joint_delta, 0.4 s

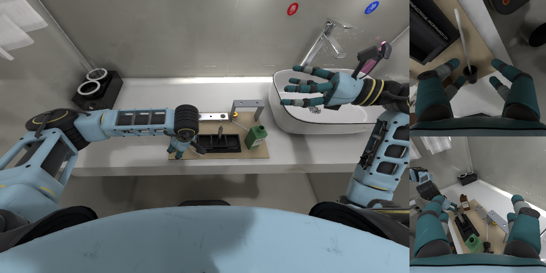R joints 3 33 32 124 -77 84 -119, 433 -250 308, 49 84 -23, 84 -53 -15, 112, tips 19 -66 131, 19 66 131, -19 66 131, -19 -66 131. L joints 69 30 -89 119 -118 102 -128, 366 89 54, 12 21 -97, -81 59 3, 53, tips 19 31 131, 19 -39 132, -19 -31 131, -19 30 131. Torso joints 630. Camera 120 -2 563, 50 -1 -86, -2 -100 0

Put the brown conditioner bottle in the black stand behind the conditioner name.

R500500500500500500499500 L542566573607495491826505t500507500i500501499m500493500r500508500
